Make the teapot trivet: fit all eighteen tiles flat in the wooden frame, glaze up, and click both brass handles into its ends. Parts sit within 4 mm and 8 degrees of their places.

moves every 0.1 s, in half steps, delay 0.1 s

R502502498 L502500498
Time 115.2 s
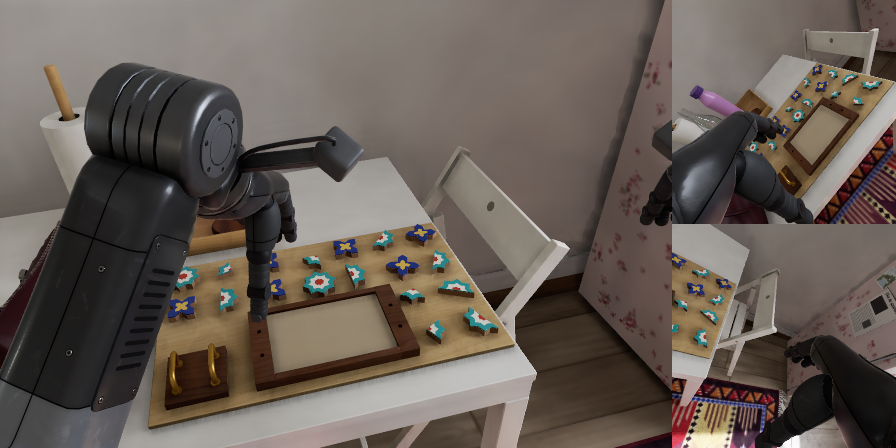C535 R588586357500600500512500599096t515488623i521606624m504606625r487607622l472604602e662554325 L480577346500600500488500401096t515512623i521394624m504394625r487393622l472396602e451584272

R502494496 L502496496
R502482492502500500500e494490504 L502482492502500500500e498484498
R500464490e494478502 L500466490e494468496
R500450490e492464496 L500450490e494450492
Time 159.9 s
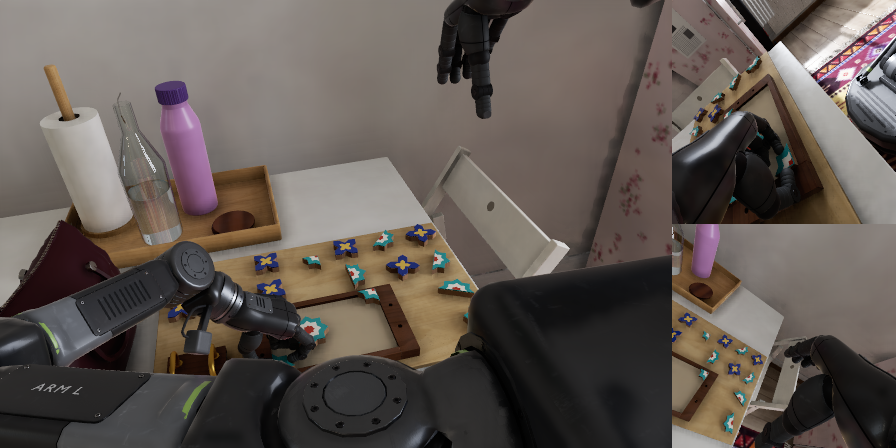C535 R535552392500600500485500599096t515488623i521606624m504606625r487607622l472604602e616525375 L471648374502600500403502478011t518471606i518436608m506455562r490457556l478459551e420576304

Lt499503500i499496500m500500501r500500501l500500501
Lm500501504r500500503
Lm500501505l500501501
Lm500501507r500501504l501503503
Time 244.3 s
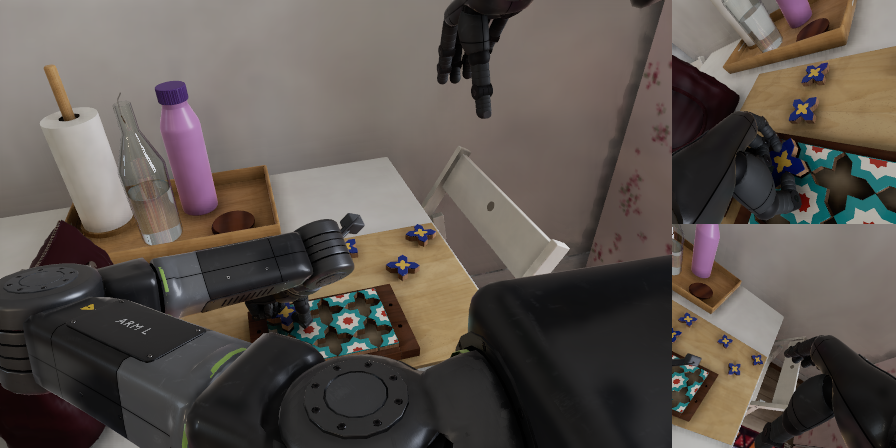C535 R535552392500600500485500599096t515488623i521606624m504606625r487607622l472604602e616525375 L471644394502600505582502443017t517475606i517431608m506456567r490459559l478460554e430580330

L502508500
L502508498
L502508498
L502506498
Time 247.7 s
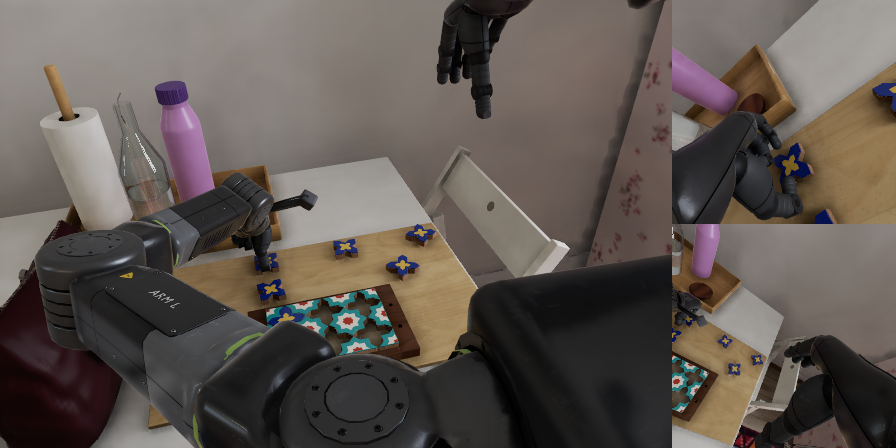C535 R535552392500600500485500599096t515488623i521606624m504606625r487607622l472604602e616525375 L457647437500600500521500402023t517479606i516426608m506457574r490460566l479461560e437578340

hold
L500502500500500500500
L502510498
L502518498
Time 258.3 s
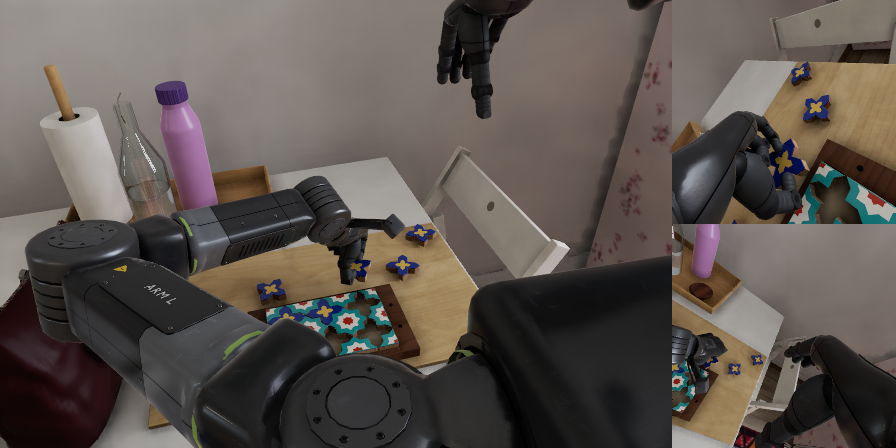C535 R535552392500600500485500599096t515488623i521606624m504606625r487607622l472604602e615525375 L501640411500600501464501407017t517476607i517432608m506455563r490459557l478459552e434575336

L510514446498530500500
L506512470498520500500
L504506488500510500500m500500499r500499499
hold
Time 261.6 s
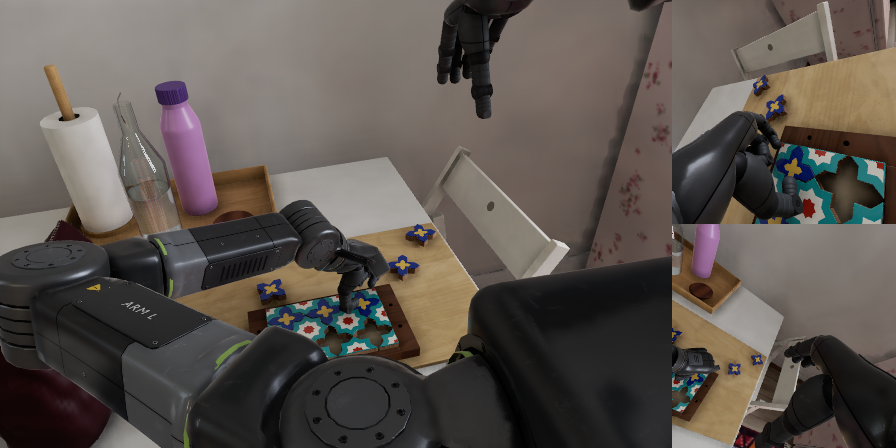C535 R535552392500600500485500599096t515488623i521606624m504606625r487607622l472604602e615526375 L504643404501600501443501418023t517480607i517427607m506456573r490460565l479461559e432575333

L558500586500504500500e566496580
L564502596500504502500
L562500600500504502500
L564502600500504500500
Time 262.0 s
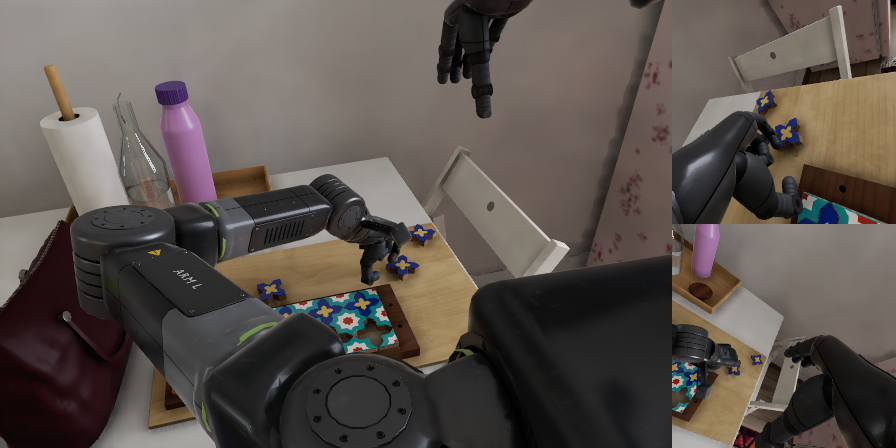C535 R535552392500600500485500599096t515488623i521606624m504606625r487607622l472604602e615525375 L516643424500600500440500420023t517480607i517427607m506456574r490460566l478461559e448576351

L564500600502504500500
L564500600502504502500
L560504594502504502500
L552512582
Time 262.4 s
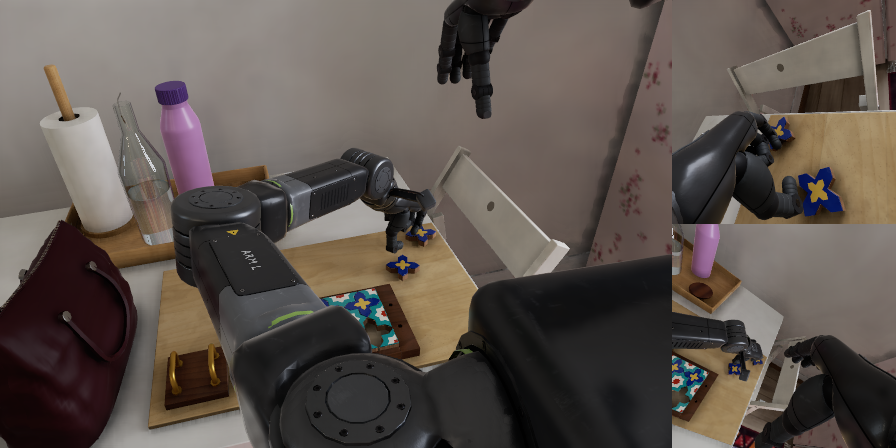C535 R535552392500600500485500599096t515488623i521606624m504606625r487607622l472604602e615525375 L529643444500600499437500422023t517480607i517427607m506456574r490460566l478461559e469580364

L540520562502504500500
L526520542
L514516522
L504508508
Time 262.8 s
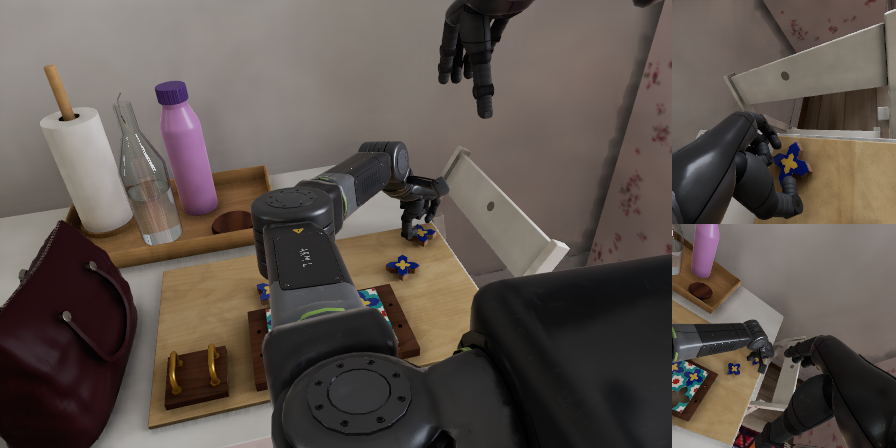C535 R536552392500600500485500599096t515488623i521606624m504606625r487607622l472604602e615525375 L535647454500600499436500423023t517480607i517427607m506456574r490460566l478461559e485585368

hold
L500502500500500500500
L500502498
hold
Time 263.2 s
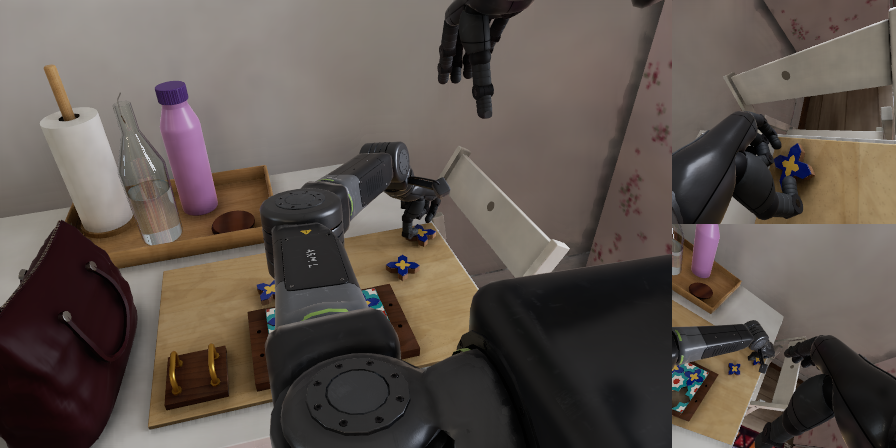C535 R536552392500600500485500599096t515488623i521606624m504606625r487607622l472604602e615525375 L535647454500600499436500423023t517480607i517427607m506456574r490460566l478461559e486586368

hold
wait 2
L498500498
hold
hold
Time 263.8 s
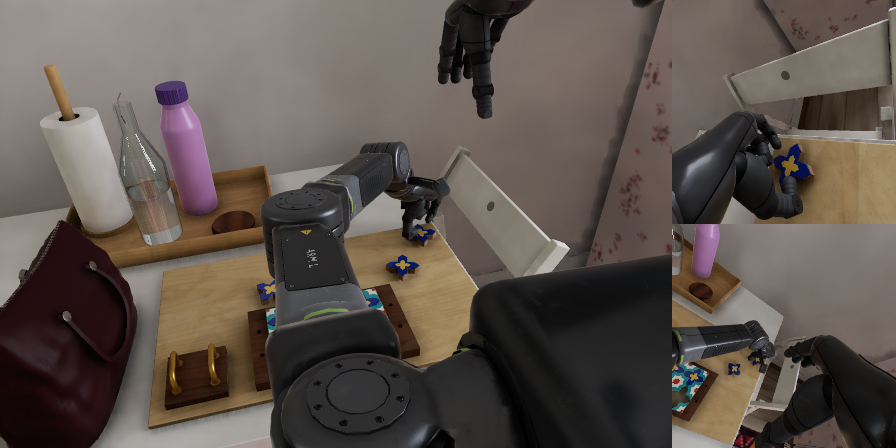C535 R536552392500600500485500599096t515488623i521606624m504606625r487607622l472604602e615525375 L535647454500600500436500423023t517480607i517427607m506456574r490460566l478461559e486585368

hold
L500508496
L500518496
L500522496
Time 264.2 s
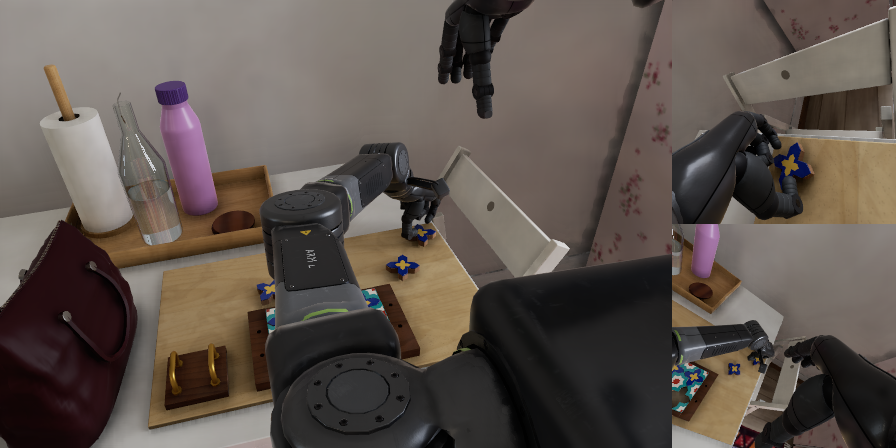C535 R536552392500600500485500599096t515488623i521606624m504606625r487607622l472604602e615525375 L535649454500600500436500423023t517480607i517427607m506456574r490460566l478461559e486586368

L500518498
hold
hold
hold
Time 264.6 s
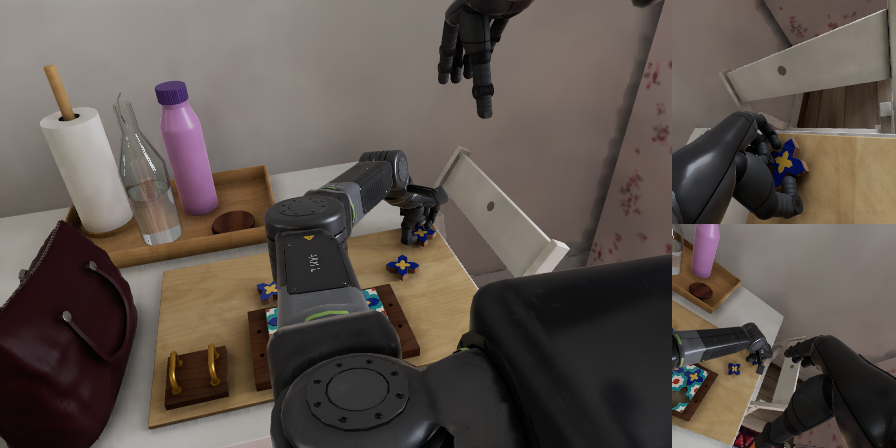C535 R536552392500600500485500599096t515488623i521606624m504606625r487607622l472604602e615525375 L535651454500600500436500423023t517480607i517427607m506456574r490460566l478461559e487588367

Lt500497499i500503500
Lt500495499i500505500
Lt500495500i501505500
Li500505500
Lt500502500i500501500
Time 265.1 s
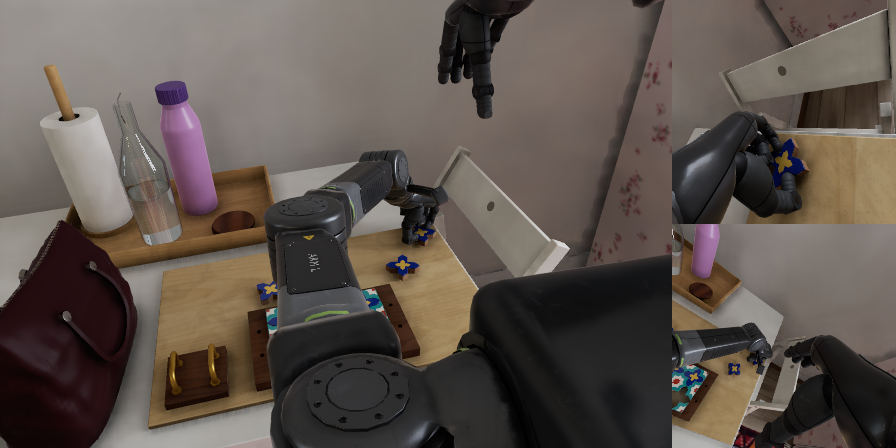C535 R536552392500600500485500599096t515488623i521606624m504606625r487607622l472604602e615525375 L535651454500600500436500423017t517476607i517431608m506456574r490460566l478461559e487588367

L500502498t500500499i501502499m500500499r500500499l500500499
L500500498t500497498i501504498m500500497r500500497l501500497
L502492498t500498499i500503499
L502482496t500498500m500500497r500500497l501499497e496480504
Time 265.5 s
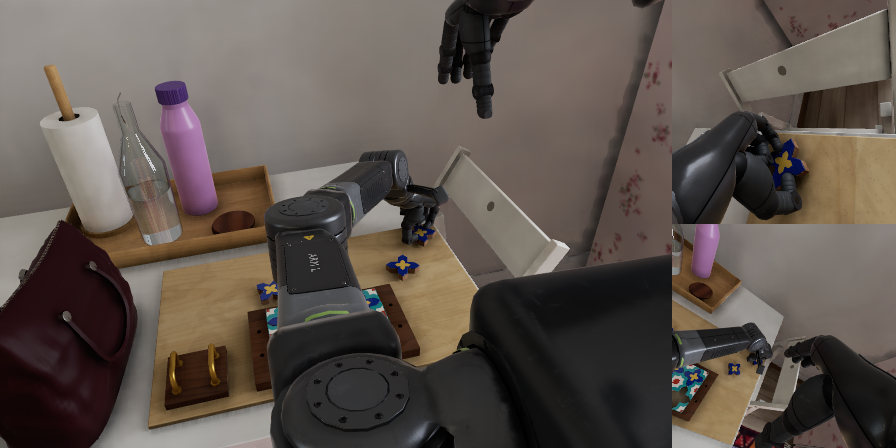C535 R536552392500600500485500599096t515488623i521606624m504606625r487607622l472604602e615525375 L535650454500600500436500423017t517476606i517432607m506456571r490460563l479461557e487587368

L498472492t500499500m500500497r500500497
L494464486m500500497r500499498l500499498
L486460468500498500500
L478462448500496500500
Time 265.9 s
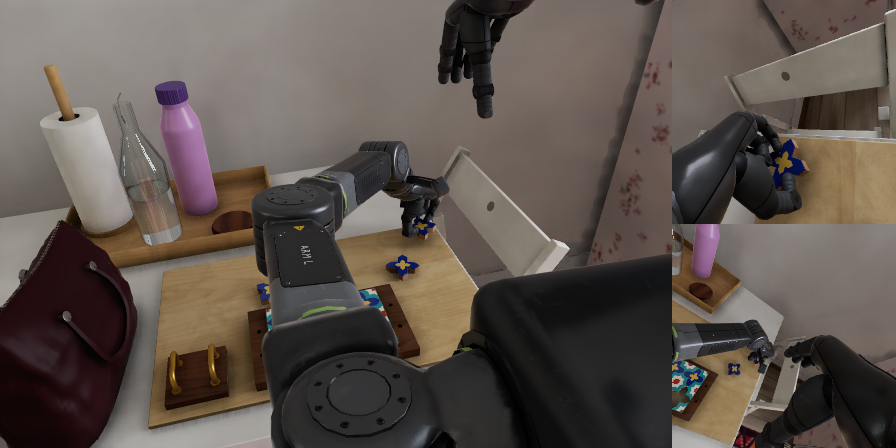C535 R536552392500600500485500599096t515488623i521606624m504606625r487607622l472604602e616525375 L534644451500600500436500423017t517476607i517432608m506456568r490459560l479460555e480582367

L466474424500494500500
L462488406500494500500
L458498396t500498499i501503499m500500499r499499499e402468454
L458500396498496500500t500497499i501504499m500500498l500500499
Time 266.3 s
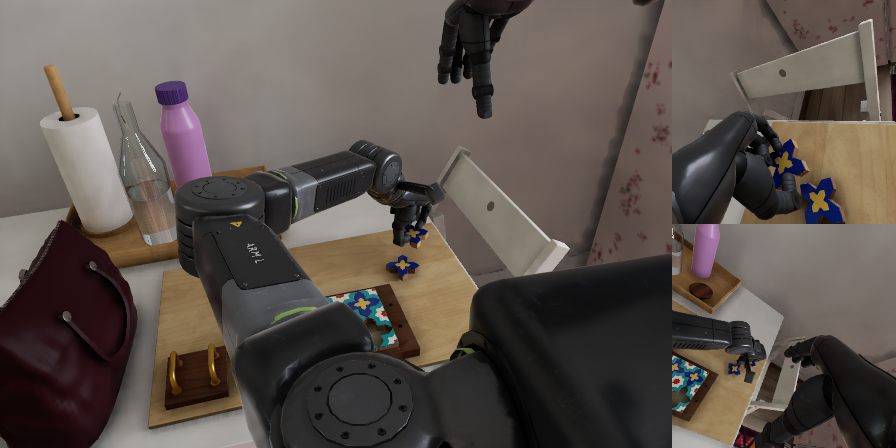C535 R535552392500600500485500599096t515488623i521606624m504606625r487607622l472604602e616525375 L527640437500600501439500421017t517476607i517432608m506456568r490459560l479460554e464577362

L458502398498496500500r500499498l500499498
L458502398498496500500t500496498i501505498m500499498r500499498
L458502396498496500500m500499498r500499498l500499498
L458500398498494500500i500505498m500499498r500499498e434490436
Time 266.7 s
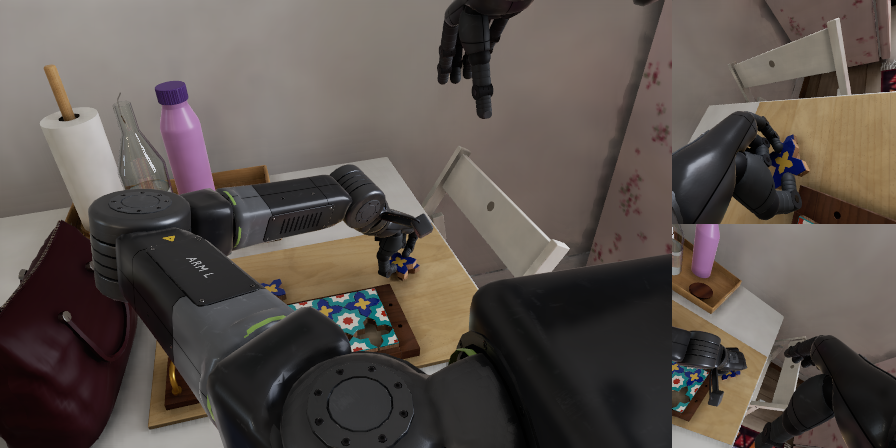C535 R535552392500600500485500599096t515488623i521606624m504606625r487607622l472604602e616525375 L518640414500600500442500419017t517476607i518432608m506455565r490458558l478459552e443573347

L458502396m500500498e438492432
L458502400500496502500e442496428
L464508410500496502500e452502432
L470512422498496500500
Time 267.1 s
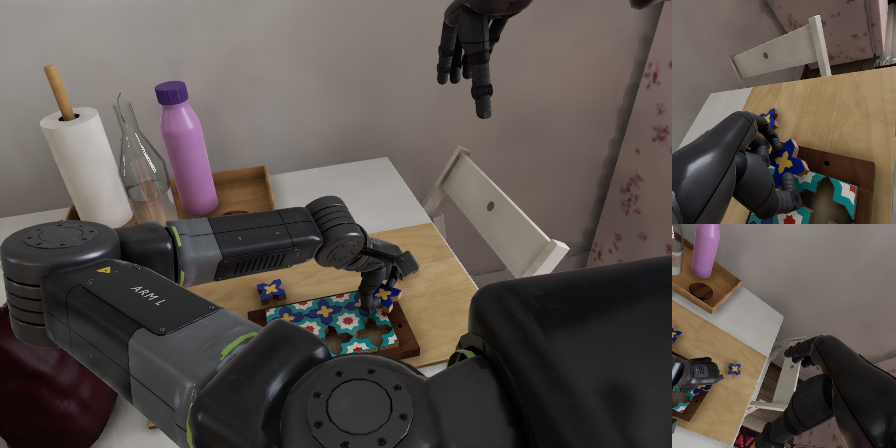C535 R535552392500600500485500599096t515488623i521606624m504606625r487607622l472604602e615525375 L509640394500600501444501417017t517476607i517432608m506455563r490457557l478458552e431572333

L480514444498496500500
L486514464t500497499i501504499
Lt499499499i500503499m500500501
L500504494m500500503r500501502l501501502
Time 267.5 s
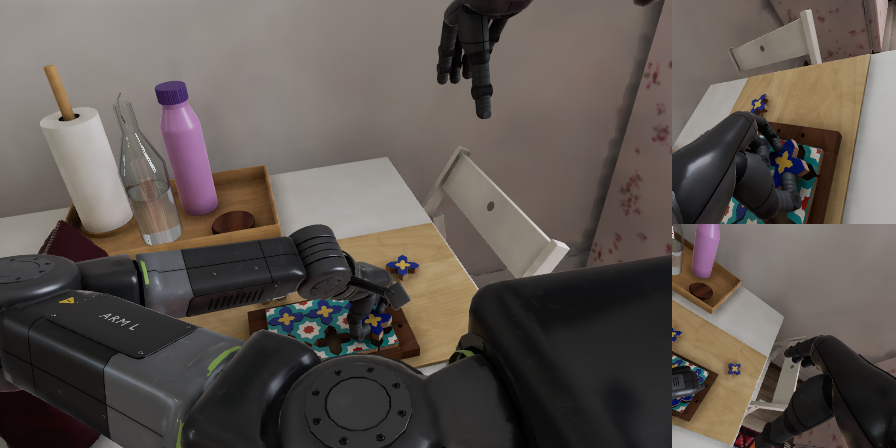C535 R535552392500600500485500599096t515488623i521606624m504606625r487607622l472604602e616525375 L506642386500600500446500416017t517476607i517432608m506455563r490457557l478458552e428574327

Lm500501503
Lt500499499m500501503r500501503
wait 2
Lm500500501l500501501
L502504500500498500500
hold
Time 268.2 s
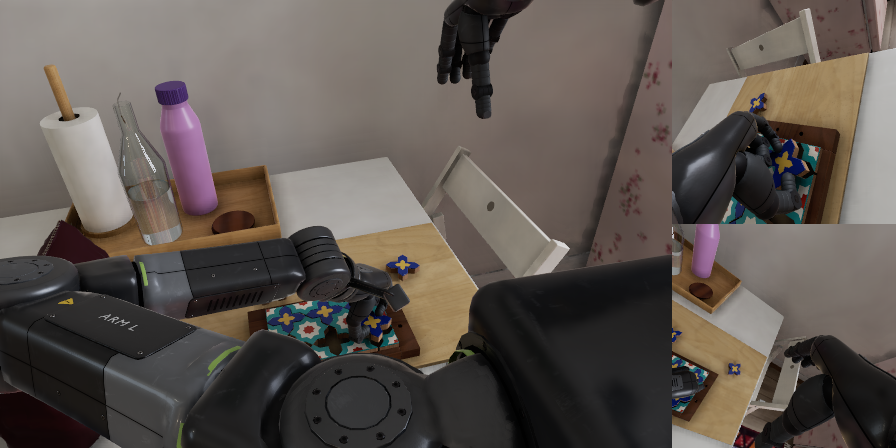C535 R535552392500600500485500599096t515488623i521606624m504606625r487607622l472604602e616525375 L506642386500600500446500416017t517476607i517432608m506456568r490458560l479460554e428574326

hold
hold
L502504498500506498500
L502506498500508494500
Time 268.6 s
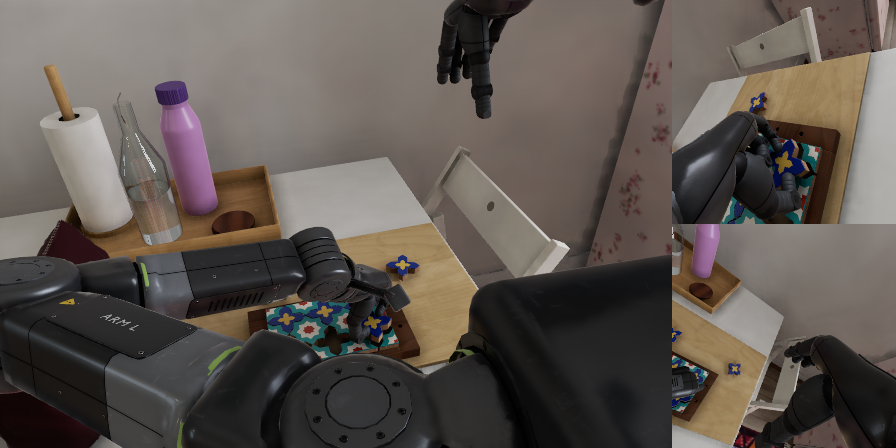C535 R535552392500600500485500599096t515488623i521606624m504606625r487607622l472604602e616525375 L506643386500600500445500416017t517476607i517432608m506456568r490458560l479460554e428574326

L502510498
L502510498500502498500
L504510498
L502510498
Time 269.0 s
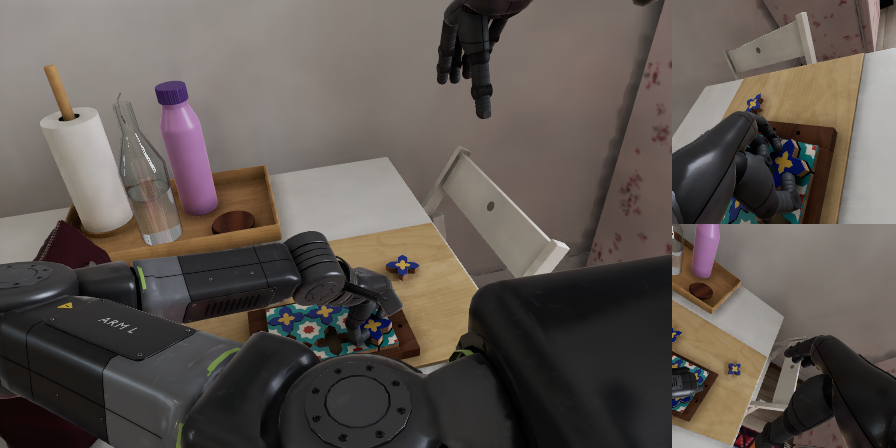C535 R535552392500600500485500599096t515488623i521606624m504606625r487607622l472604602e616525375 L506644386503600500443501418017t517476607i517432608m506456568r490458560l479460554e427575325

L502510498
hold
L502504500
hold
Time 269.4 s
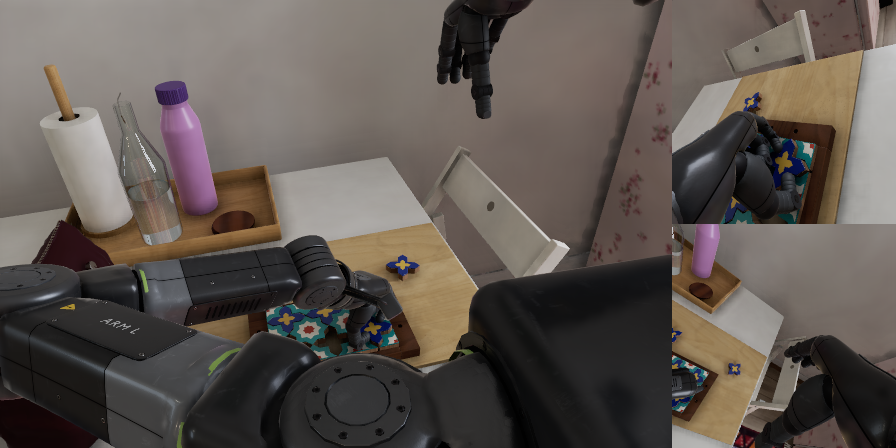C535 R535552392500600500485500599096t515488623i521606624m504606625r487607622l472604602e616525375 L506646386503600500443501418017t517476607i517432608m506456568r490458560l479460554e428576326

hold
L502500498
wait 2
Li500502499
Li500501500
Lt500501500i500499500
Lt500502500
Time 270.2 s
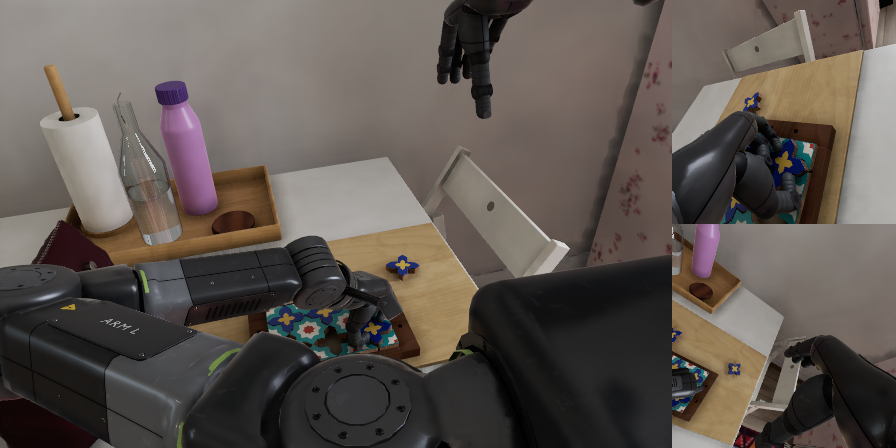C535 R535552392500600500485500599096t515488623i521606624m504606625r487607622l472604602e616525375 L506646386503600500443501418017t517476607i517432608m506456568r490458560l479460554e428576326

Lt500503500i500498500
Lt499504500i499495500m500500502r500500502l500500502
Lt499502500m500500504r500501503l500501503
Lt500501500m500500505r500501504l500501504
